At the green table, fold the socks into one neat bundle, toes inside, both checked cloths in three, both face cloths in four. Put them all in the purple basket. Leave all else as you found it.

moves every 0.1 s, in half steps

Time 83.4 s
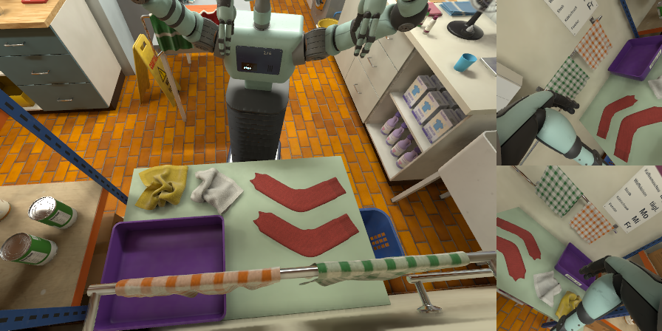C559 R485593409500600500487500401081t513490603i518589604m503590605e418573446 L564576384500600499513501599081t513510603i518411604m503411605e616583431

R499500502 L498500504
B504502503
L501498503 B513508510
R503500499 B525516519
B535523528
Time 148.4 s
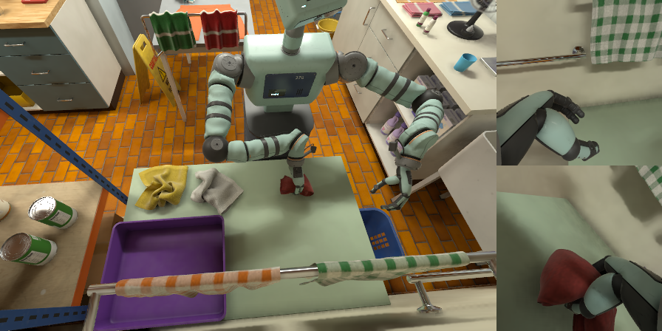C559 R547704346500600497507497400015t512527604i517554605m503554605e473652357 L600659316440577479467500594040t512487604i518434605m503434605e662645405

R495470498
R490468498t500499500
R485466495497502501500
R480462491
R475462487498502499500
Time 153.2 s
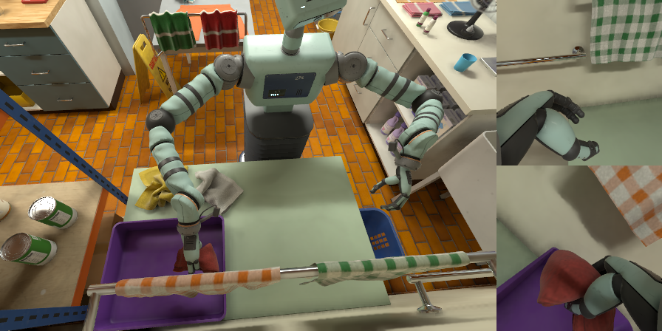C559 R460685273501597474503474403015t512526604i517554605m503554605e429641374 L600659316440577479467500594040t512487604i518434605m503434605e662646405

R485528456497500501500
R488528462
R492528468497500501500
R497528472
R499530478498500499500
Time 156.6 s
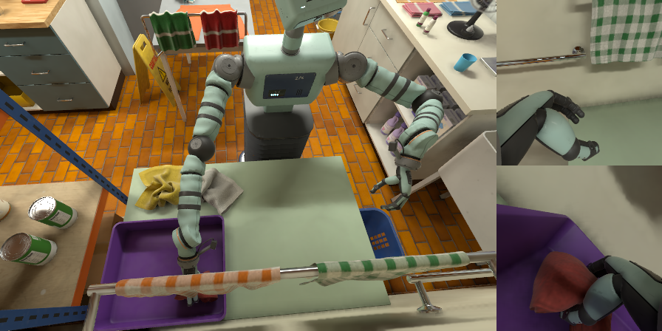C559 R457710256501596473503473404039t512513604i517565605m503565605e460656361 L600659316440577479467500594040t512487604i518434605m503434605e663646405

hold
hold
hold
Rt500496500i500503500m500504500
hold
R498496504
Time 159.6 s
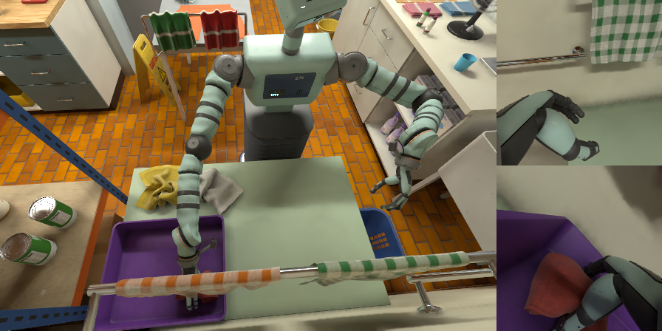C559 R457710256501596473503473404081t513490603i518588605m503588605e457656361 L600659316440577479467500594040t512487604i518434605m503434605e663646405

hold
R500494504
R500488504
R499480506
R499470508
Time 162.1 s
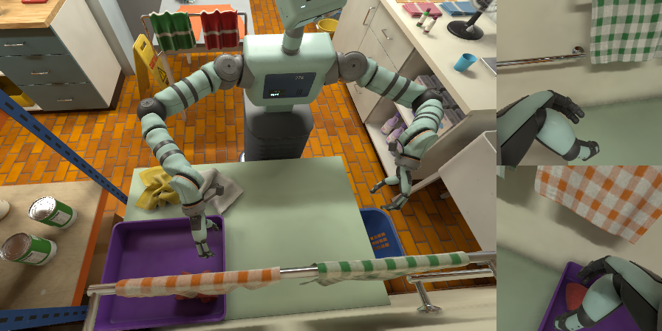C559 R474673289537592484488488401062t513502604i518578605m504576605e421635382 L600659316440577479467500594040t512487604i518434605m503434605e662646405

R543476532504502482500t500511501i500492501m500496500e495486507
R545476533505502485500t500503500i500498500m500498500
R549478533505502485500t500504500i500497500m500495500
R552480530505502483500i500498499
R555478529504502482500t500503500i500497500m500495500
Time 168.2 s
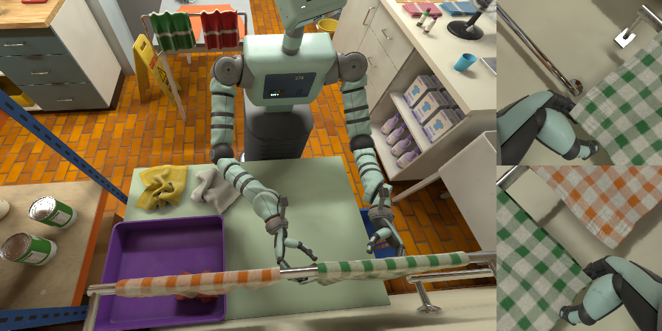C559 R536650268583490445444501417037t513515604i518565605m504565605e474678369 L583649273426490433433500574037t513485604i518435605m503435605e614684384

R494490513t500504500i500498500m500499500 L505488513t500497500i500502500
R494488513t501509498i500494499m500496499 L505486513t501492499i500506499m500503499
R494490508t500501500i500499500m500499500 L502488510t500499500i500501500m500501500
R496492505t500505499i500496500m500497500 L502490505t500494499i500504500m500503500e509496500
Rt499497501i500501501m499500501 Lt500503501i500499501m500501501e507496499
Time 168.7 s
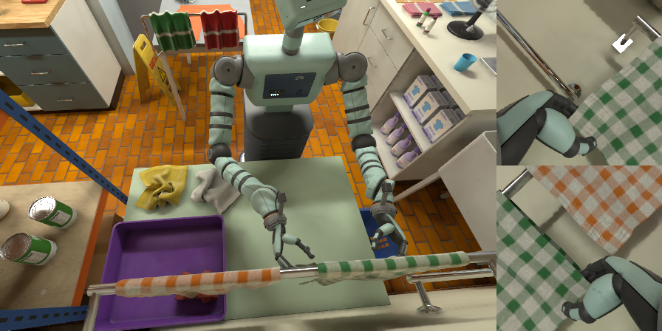C559 R535647269583490445445501417028t513520604i517560605m504561605e472678369 L584647275426490433433500574028t513480604i518440605m503438605e616684385

R498498504 Lm500501500
Rt500499501i500499500m500498500 L498498504t500501500i500501500m500502500
Rt500503500i500497500m500498500 Lt500496499i500503499
Rt500501500i500498500m500498500 Lt500498500i500502500m500502500
Rt500505499i500497499m500498499 Lt500496500i500503500
Rt500502500i500497500m500498500 Lt500500501i500501500m500502500
Rt500504499i500496499 Lt500496499i500503499
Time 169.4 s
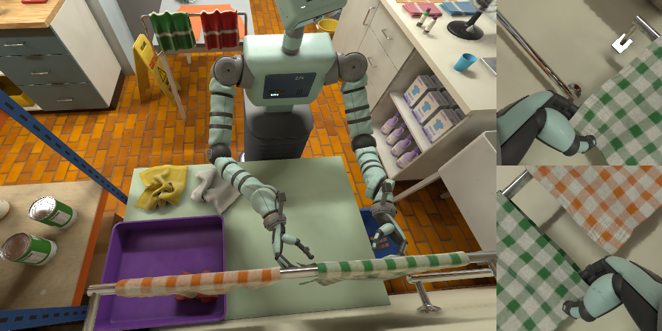C559 R535647270583490445445500417023t513522604i517557605m503559605e472678369 L584647275426490433433500574024t513478604i518442605m504441605e617684385

Rt501510497i500493498m500497499 Lt501487497i500508498m500505499
Rt500503500i500497500m500496500 Lt500497500i500503500m500504500
Rt500501500m500499500 Lt499502501i500500501m500501500
Rt500507498i500495499m500497499 Lt500499500i500500501m500502500
Rt500498501i500501500m500500501 Lt499501500i500500501
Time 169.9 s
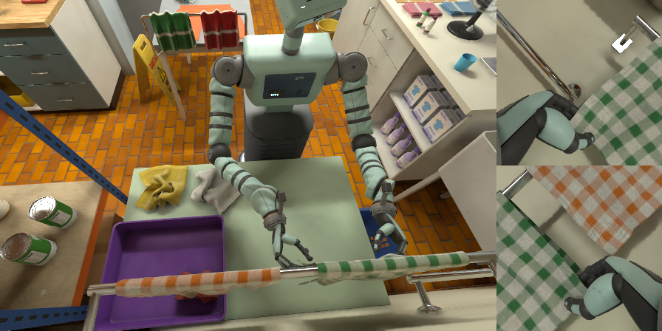C559 R535647270583490445445500417013t513528603i517552605m503555605e472678369 L584647275426490433433500574017t513474604i518446605m504445605e617684385

Rt500505499i500496499m500497499 Lt500496499i500502499
Rt499495502i500502501m500500501 Lt501489497i499507498m500504499
Rt500499501 Lt500501501i500501500m500501501
Rt501508498i500496499m500497499 Lt500495498i500505499m500502499
Rt500500501i500500501m500498500 Lt499505502i500498501m500501501
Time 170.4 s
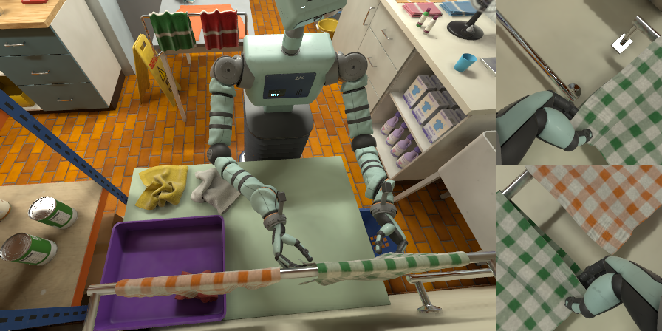C559 R535647270583490445445500417011t513529604i517551605m503554605e472678369 L584647275426490433433500574008t513469603i518450604m504448605e617684385

Rt500503499i500498499 Lt500498500i500501500m500502500
Rt500508497i500495498m500497499 Lt501492498i500504499m500503499
Rt499500501i500498501m500496501 Lt500500501i500502501m500503500
Rt500503499i500498500m500498499 Lt500496499i500502499m500502499
Rt501511495i500492497m500496498 Lt501491497i500506498m500504499
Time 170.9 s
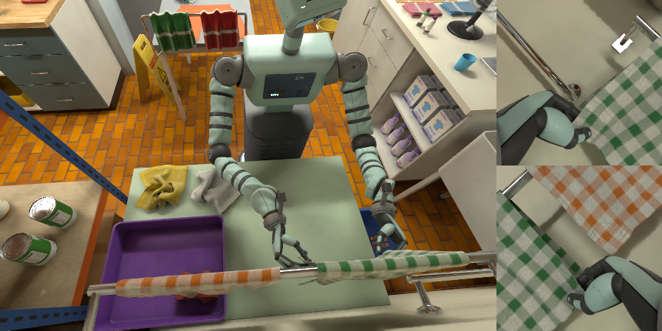C559 R535647270583490445445500417003t513533603i517548605m503549605e472678369 L584647275426490433433500574002t513467603i518452605m504452605e617684385

Rt503523489i499484493m500492496 Lt502483492i499511495m500507497
Ri499485493 Lt502480490i499514494m500508497
Rt503520490 Lt503480490
Lt503480489i499515493
Rt504520490i500484493m501495498 Lt503479489i499516493m501505498
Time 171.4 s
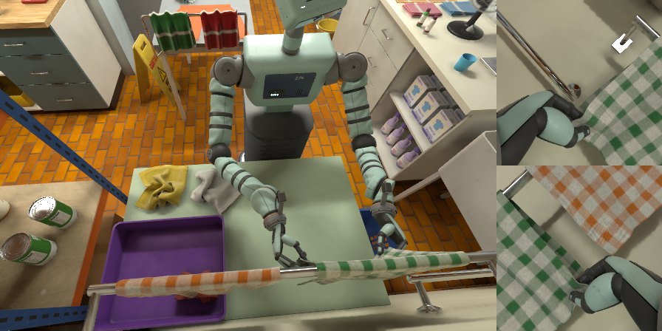C559 R535647270583490445445500417000t512537602i516546604m503546603e472678369 L584647275426490433433500574000t512463602i516453604m503456603e617684385

hold
hold
Rt503520490m501495498 Lt503479489m500506497
Lt503479489
Rm500494498 Li495513494
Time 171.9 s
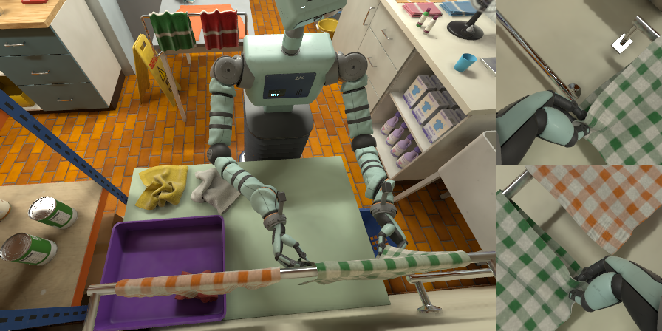C559 R535647270583490445445500417000t514539602i520545604m504545603e472678369 L584647275426490433433500574000t513462602i522456604m503457603e617684385

Rt502520489i496485492
hold
Rt502520489i496484493 Lt503479489i495514493
Rm501495497
hold
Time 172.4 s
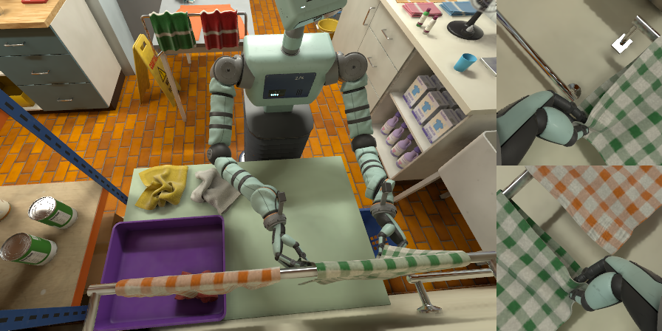C559 R535647270583490445445500417000t513539602i519545605m503543603e472678369 L584647275426490433433500574000t512461602i519455604m503458603e617684385

Rt503521489i497484492 Li497516493
Li498516492
Lm501506498
hold
Ri496484492m500494497
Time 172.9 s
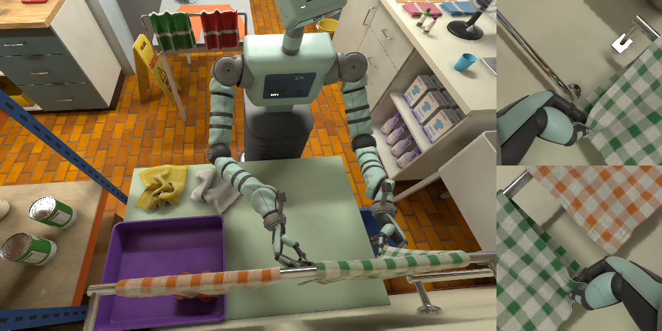C559 R535647270583490445445500417000t514540602i520544605m504544603e472678369 L584647275426490433433500574000t511461602i518455605m504458604e617684385

Li498516492m500506497
hold
hold
Lt505479489
hold
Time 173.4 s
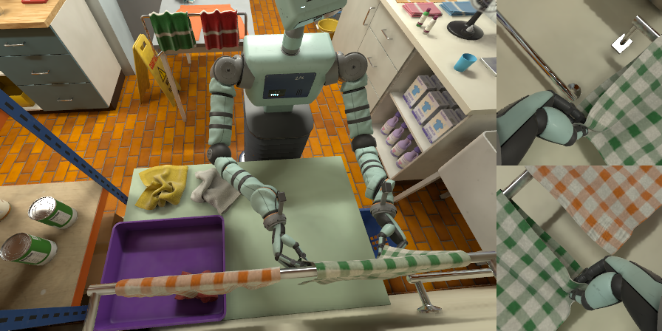C559 R535647270583490445445500417000t513540602i519544605m504543603e472678369 L584647275426490433433500574000t511461602i518455605m503457604e617684385

hold
hold
Li498517492
hold
hold
Lt505478488m501507496
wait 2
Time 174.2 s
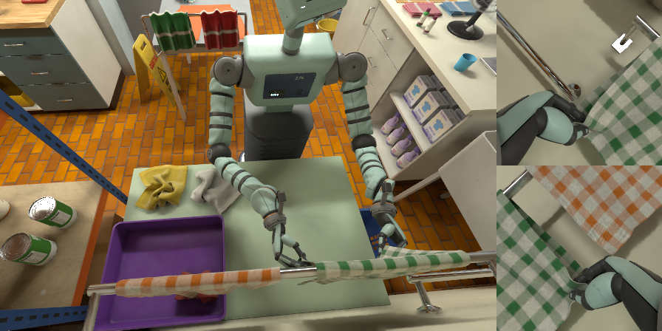C559 R535647270583490445445500417000t513540602i519544605m504543603e472678369 L584647275426490433433500574000t511461602i519456605m503457604e617684385

R496492518504498502500 L500494515503502499500
R494486532507496505500e462492501 L500488530506504496500
R493484541508496506500e458488501 L501486538509504495500
R493484541508494506500 L498486539510506493500
R494482539508494506500 L498484539510506493500
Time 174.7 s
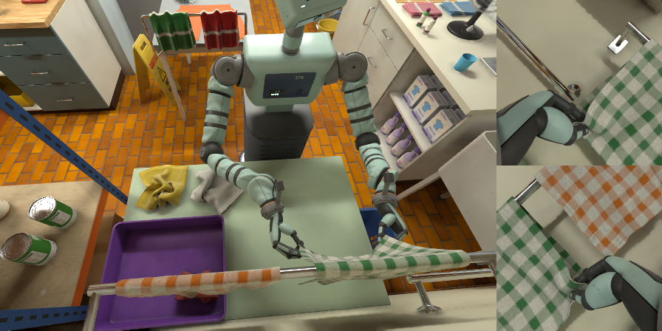C559 R533644277585496447447503415000t513540602i519545605m504543603e464677370 L584644282424497435435498576000t511461602i519456605m503458604e622684388

R494480539508494508500 L499482537509506495500
R493478541508494508500 L498480539509506495500
R495478541508494506500 L500478539509504495500e531486505
R495476541508494506500i497483491 L499476541509504495500
R497474542508494508500 L497476540509506495500
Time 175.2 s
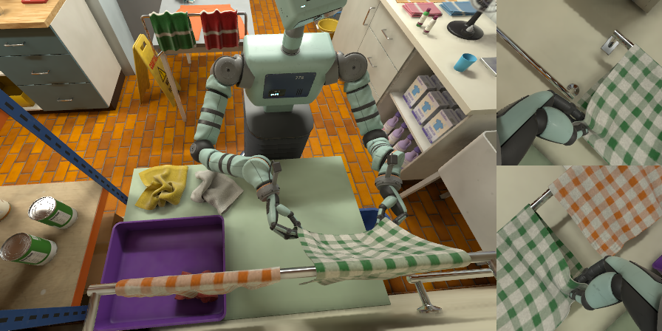C559 R532639288587506451451507413000t513540602i519545605m504543603e456674370 L583639293422506438438494578000t511461602i519455605m503458604e629682390

R497474542506494507500e476478496 L497476540507508494500
R496472544506494507500 L497472542506508492500
R495468546505494509500 L496468544506506492500
R495466546503494508500 L495466546505506493500
R497464547503494508500 L497464547505506493500
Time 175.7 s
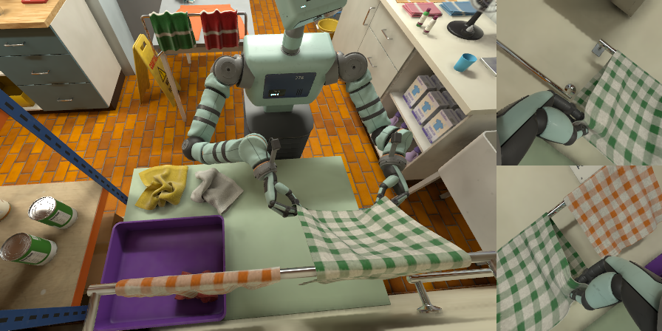C559 R531632301589514456455508411000t513540602i518545605m504543603e450668369 L583632304419514443442493581000t511461602i519455605m503458604e636676390

R497460547503492508500 L497460547505506493500
R497460547503492508500 L496460549505508493500
R497460547505494509500e483458490 L496460549506508492500
R495460546505494509500e483454490 L497460547506506492500
R495462546503494508500e486458492 L497462547505506493500
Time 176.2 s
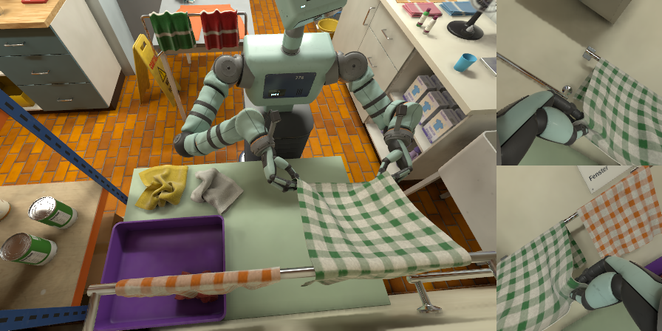C559 R530622312590522462459508409000t513540602i518545605m504543603e446658367 L582622316417522448446493584000t511461602i519455605m503458604e643666389

R496464544504494506500 L496464544505506493500
R497466542505494509500 L497464542504508491500
R497468542503494508500 L497466542503506493500
R498466545501494507500 L496468544502504495500
R498464545499496506500 L495466546501504492500
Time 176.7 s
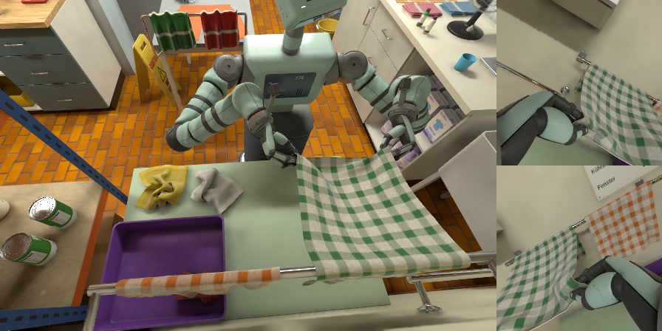C559 R529612325590530467464508407000t513540602i518545605m504543603e443647365 L581612329416529454450493586000t511460602i519455605m503458604e650654390

R497466547499496506500 L497464547501504492500
R496466549500496509500 L497464547501506492500
R496464549500496509500 L497464547501506494500
R497466547499494506500 L497466547501504494500e513454510
R495466546499494506500 L497466547501504492500e511454509
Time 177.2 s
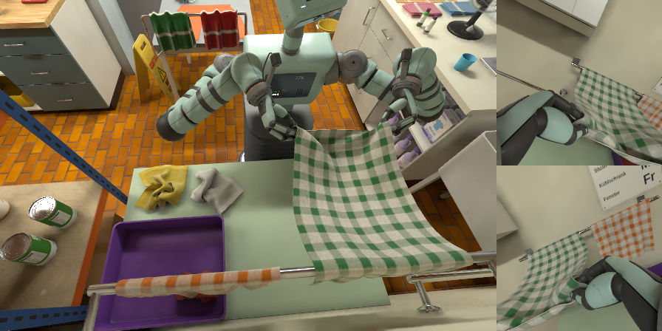C559 R528603338589536470467505406000t513541602i518545605m504543603e440633366 L580603342417536457453496588000t511460602i519455605m503458604e655640392

R494468543500496509500 L496466544501504492500
R497470542500496509500 L497470542501504494500
R498472539499496506500 L496472538501504494500
R498474534499496506500 L498474534501504494500
R499478528501496507500 L499478528501506494500
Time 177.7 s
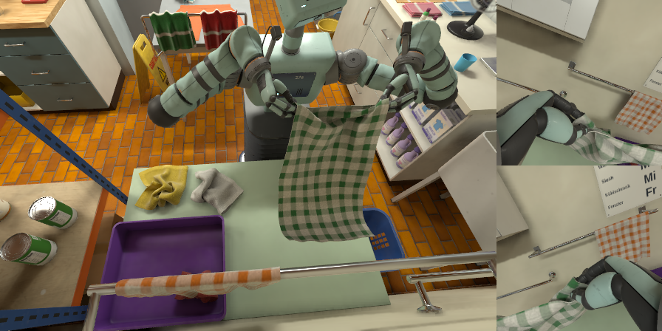C559 R527595349587542473470502405000t513541602i518545605m504543603e438619368 L579595353418542460456498590000t511460602i519455605m503458604e658627397

R498482523501496507500e503476503 L498482523501506492500
R499488517499494508500 L497488516501504492500
R498492510499496506500 L497492512501504494500
R498496505500498504500
hold
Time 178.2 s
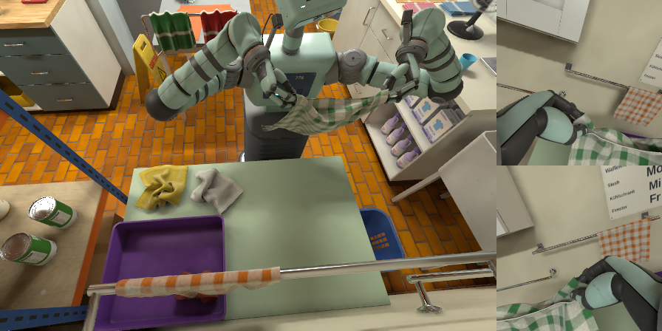C559 R527592352585547476473501404000t513541602i518545605m504543603e438615369 L579592356419547464459500591000t511460602i519455605m503458604e658623398

L501498503
hold
hold
hold
hold
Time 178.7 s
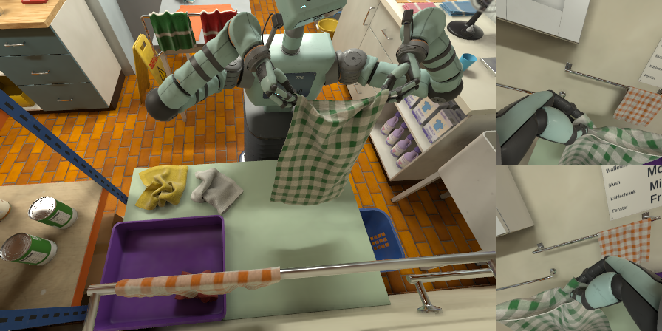C559 R527592352585547476473501404000t513541602i518545605m504543603e438615369 L579592356419547464459500591000t511460602i519455605m503458604e658623398

hold
hold
hold
hold
hold
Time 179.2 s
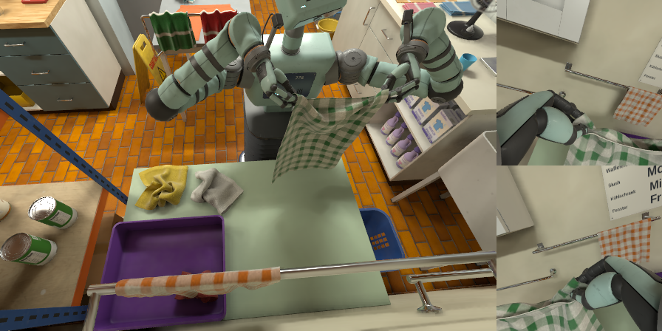C559 R527592352585547476473501404000t513541602i518545605m504543603e438615369 L579592356419547464459500591000t511460602i519455605m503458604e658623398

hold
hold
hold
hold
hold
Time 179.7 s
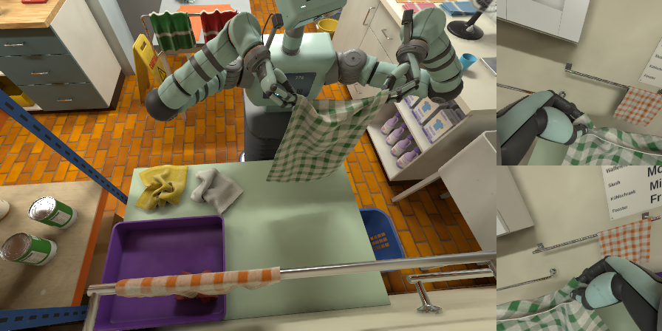C559 R527592352585547476473501404000t513541602i518545605m504543603e438615369 L579592356419547464459500591000t511460602i519455605m503458604e658623398

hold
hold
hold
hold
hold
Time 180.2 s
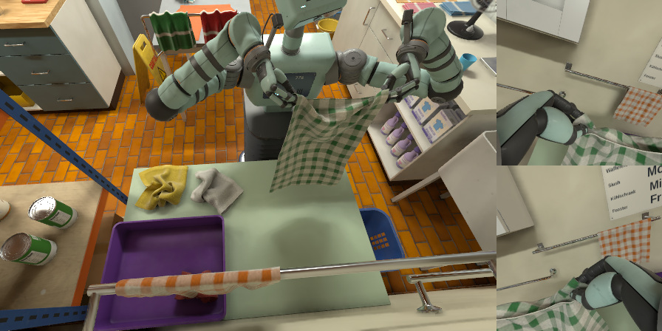C559 R527592352585547476473501404000t513541602i518545605m504543603e438615369 L579592356419547464459500591000t511460602i519455605m503458604e658623398

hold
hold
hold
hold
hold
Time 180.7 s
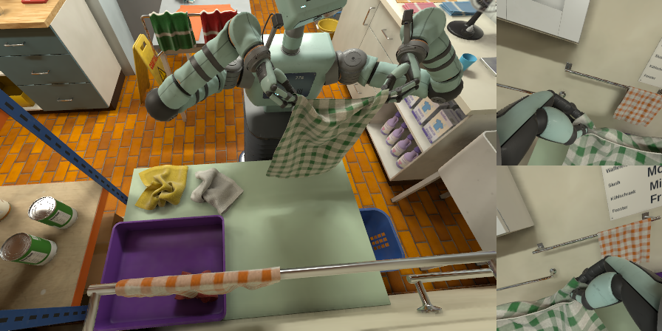C559 R527592352585547476473501404000t513541602i518545605m504543603e438615369 L579592356419547464459500591000t511460602i519455605m503458604e658623398

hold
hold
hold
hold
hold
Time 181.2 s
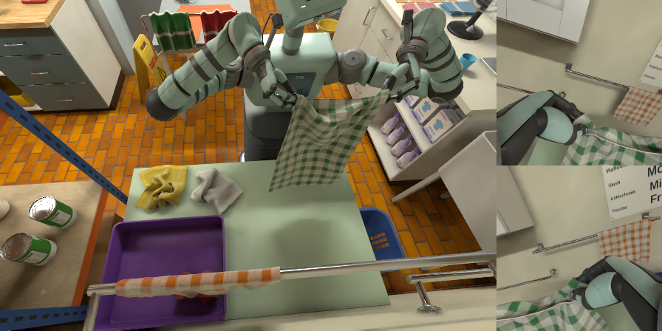C559 R527592352585547476473501404000t513541602i518545605m504543603e438615369 L579592356419547464459500591000t511460602i519455605m503458604e658623398

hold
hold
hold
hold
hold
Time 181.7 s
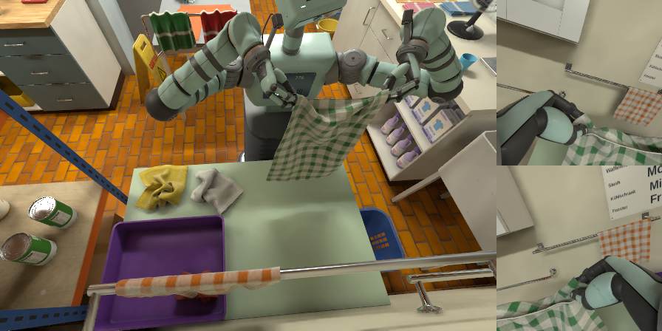C559 R527592352585547476473501404000t513541602i518545605m504543603e438615369 L579592356419547464459500591000t511460602i519455605m503458604e658623398

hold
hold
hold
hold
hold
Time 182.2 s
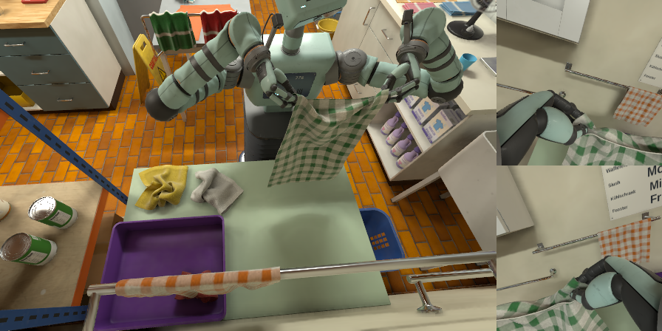C559 R527592352585547476473501404000t513541602i518545605m504543603e438615369 L579592356419547464459500591000t511460602i519455605m503458604e658623398

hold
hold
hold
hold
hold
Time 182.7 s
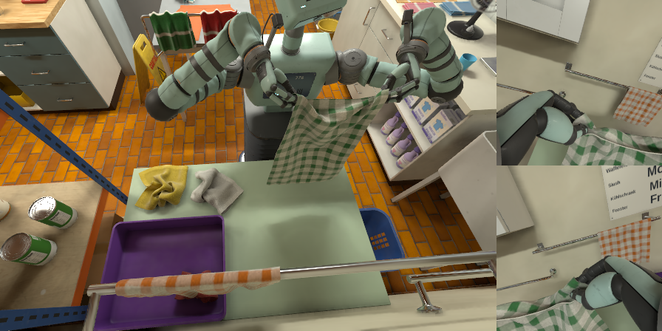C559 R527592352585547476473501404000t513541602i518545605m504543603e438615369 L579592356419547464459500591000t511460602i519455605m503458604e658623398

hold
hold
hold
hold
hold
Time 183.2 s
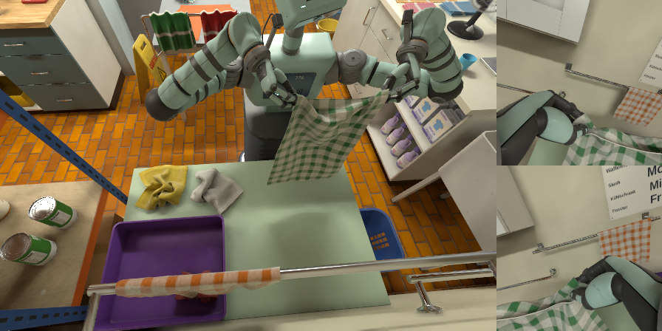C559 R527592352585547476473501404000t513541602i518545605m504543603e438615369 L579592356419547464459500591000t511460602i519455605m503458604e658623398

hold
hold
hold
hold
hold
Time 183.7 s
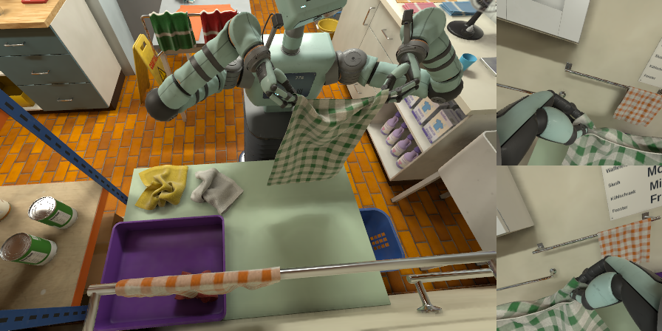C559 R527592352585547476473501404000t513541602i518545605m504543603e438615369 L579592356419547464459500591000t511460602i519455605m503458604e658623398

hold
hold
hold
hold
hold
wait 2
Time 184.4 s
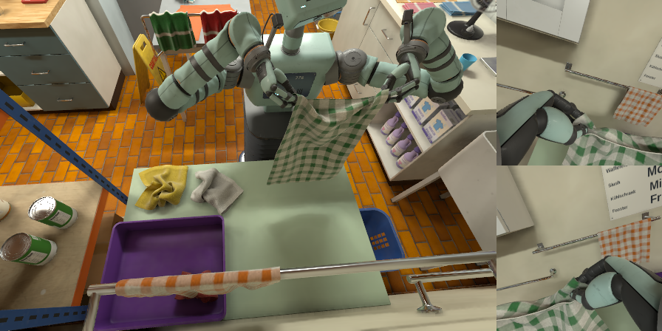C559 R527592352585547476473501404000t513541602i518545605m504543603e438615369 L579592356419547464459500591000t511460602i519455605m503458604e658623398

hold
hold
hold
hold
R498516510500492500500 L498516510499506497500e501524494
R497532516499486502500 L500534515499514497500e503546497
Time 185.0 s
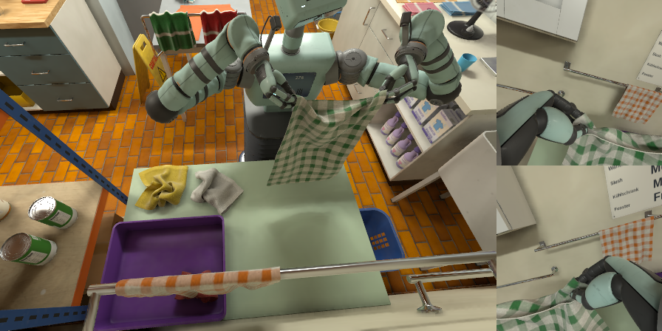C559 R527594353586547479475501403000t513541602i518545605m504543603e438617369 L579594357419547465461500592000t511460602i519455605m503458604e658625398

R498538514501484503500 L501540513501518498500e505552502
R499538513501482503500 L499538513501518498500e502550501
R498538510501482503500 L500538511501516498500e500552500
R497538507501484503500 L499538508502518496500e495554496
R499538506499484502500 L498538505502518496500e492554494
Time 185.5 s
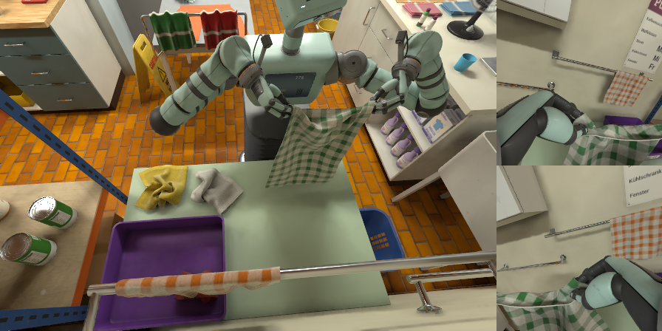C559 R526606356587549494493500400000t513541602i518545605m504543603e435631369 L579606360415549481478500598000t511460602i519455605m503457604e659640397

R499538502499484502500 L499538502501516498500e490552498
R500538500501488503500 L500536500503510499500e493548501
R501538498504494502500 L499536497503506499500
R501536494504496500500 L500536496503504499500
R500536491 L501538492504502500500
